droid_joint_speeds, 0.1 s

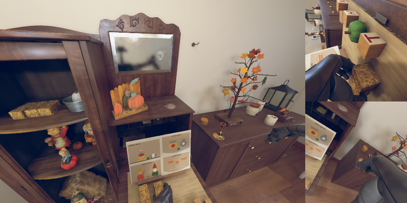R joints 62 105 -33 125 101 -75 20, 312 -398 487, 0 0 -100, 99 14 0, 96, tips 15 -12 123, 21 106 124, 4 106 125, -13 107 122, -28 104 102. L joints 11 15 -65 101 -25 -56 -7, 364 -18 45, 63 33 -70, -39 92 9, 50, tips 15 -14 125, 21 -79 126, 4 -79 126, -12 -79 122, -27 -80 109. Torso joints 378. Base. Camera 81 4 768, 89 6 -44, 7 -100 0

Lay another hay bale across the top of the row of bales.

[0.00, 0.00, 0.00, 0.00, 0.00, 0.00, 0.00, 0.00, 0.000, 0.000, 0.000, 0.000, 0.000, 0.000, 0.000, 0.000, 0.000, 0.000, 0.000, 0.000, 0.000, 0.000, 0.000, 0.00, 0.00, 0.00, 0.00, 0.00, 0.00, 0.00, 0.65, 0.000, -0.029, -0.009, 0.000, 0.000, 0.000, 0.000, 0.000, 0.000, 0.000, 0.010, 0.000, 0.000, 0.017, 0.001, 0.000, 0.000, 0.000, 0.00]
